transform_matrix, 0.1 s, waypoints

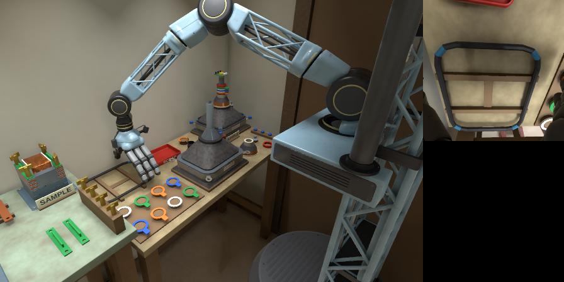R 674 451 31, -4 -1 -100, -99 -10 4, 152, tips 0 -120 156, 30 118 160, 0 118 160, -30 118 160. Camera -208 834 646, 64 -60 -48, -69 -73 -1
matrix: 0.100 -0.994 -0.043 0.674 -0.995 -0.099 -0.009 0.451 0.005 0.043 -0.999 0.031; gripper: 0.152; thumb: 0.000 -0.120 0.156; index: 0.030 0.118 0.160; middle: 0.000 0.118 0.160; ring: -0.030 0.118 0.160

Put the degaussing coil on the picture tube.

matrix: 0.099 -0.994 -0.042 0.674 -0.995 -0.098 -0.008 0.451 0.004 0.043 -0.999 0.022; thumb: 0.000 -0.119 0.156; index: 0.030 0.119 0.160; middle: 0.000 0.119 0.160; ring: -0.030 0.119 0.160
